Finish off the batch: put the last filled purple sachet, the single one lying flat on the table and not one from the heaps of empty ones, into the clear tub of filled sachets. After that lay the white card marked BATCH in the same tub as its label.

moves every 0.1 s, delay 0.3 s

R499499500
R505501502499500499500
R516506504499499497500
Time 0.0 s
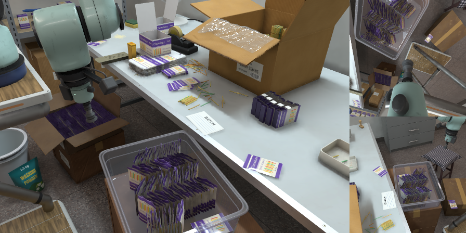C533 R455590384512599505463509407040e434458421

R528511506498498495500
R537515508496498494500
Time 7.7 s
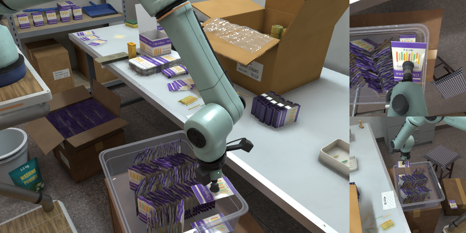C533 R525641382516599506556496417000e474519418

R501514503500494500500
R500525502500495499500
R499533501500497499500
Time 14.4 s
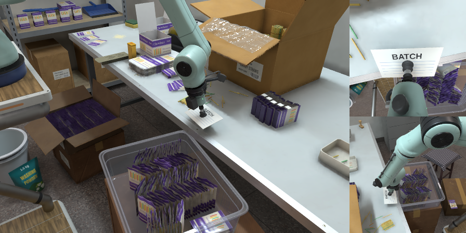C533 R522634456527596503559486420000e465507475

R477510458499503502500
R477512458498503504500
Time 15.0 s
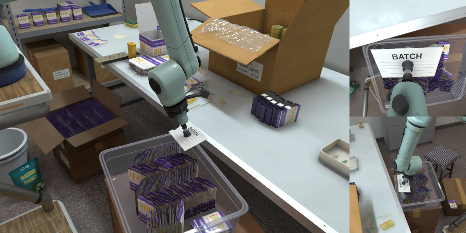C533 R508637429531595498554481418000e470500438

R491506484499501504500
R495502493
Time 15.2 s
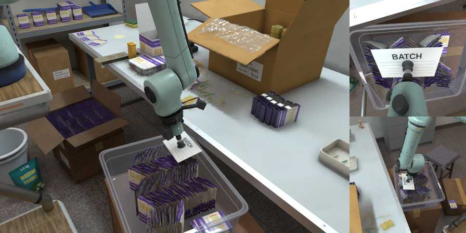C533 R503640420526597497554483417000e471503434

hold
R499500499
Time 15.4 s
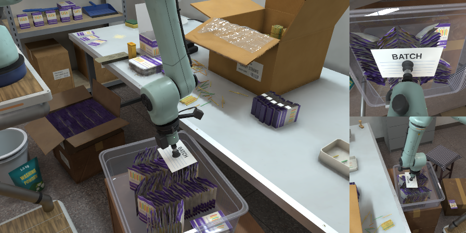C533 R500643414522597496553485417000e472505432

hold
R499499500
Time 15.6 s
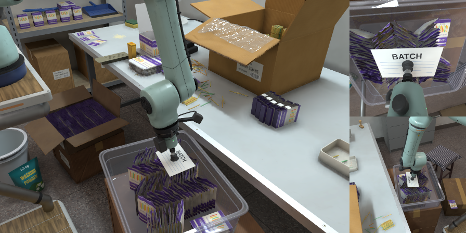C533 R499643412520598496553485417000e472506432

hold
hold
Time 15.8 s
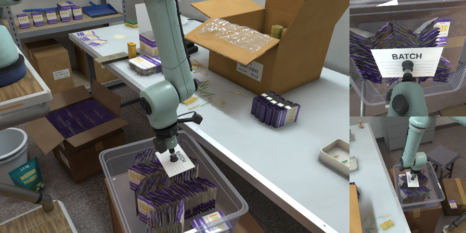C533 R499644412520598496553485417000e472506432

R497505498501499503500
R496512496501498506500
R496517496501497507500e507520511
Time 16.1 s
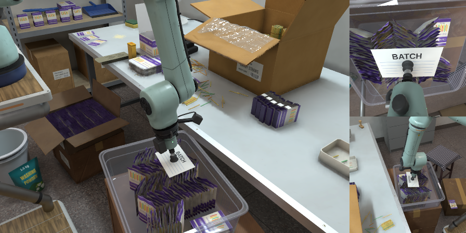C533 R499644412520598496553485417000e472506432

R495519497501497507500
R496516497501498505500
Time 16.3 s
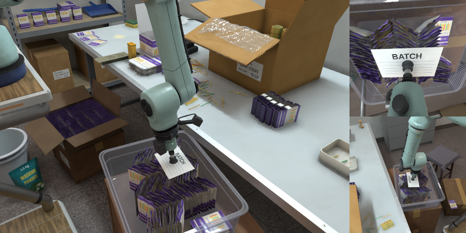C533 R499646411517598497554488417000e473507433

R498511499
R499505500
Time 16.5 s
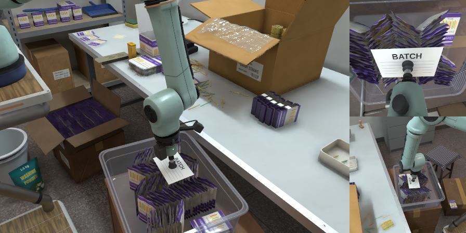C533 R498650410512599498557491418000e474512436

hold
hold
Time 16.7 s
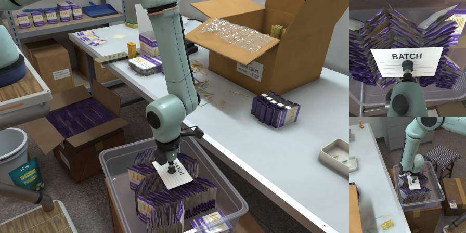C533 R497653410508600499558494419000e475516437

hold
R499499500500500500530
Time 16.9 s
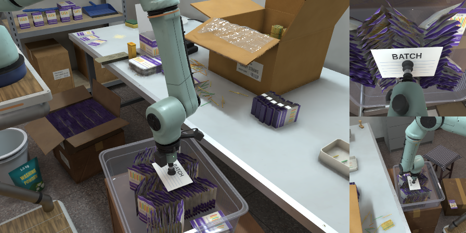C533 R497654410508600499558494419000e476517437

R499496500
R499487500500500499500
R498477500499500498500
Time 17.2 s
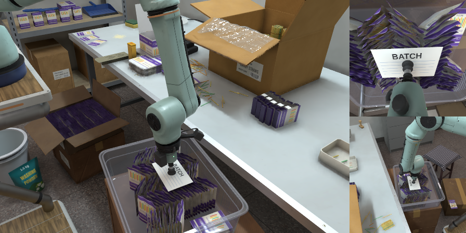C533 R497654410508600499558494419000e476517437

R495465501498500493500
R492458502498500488500
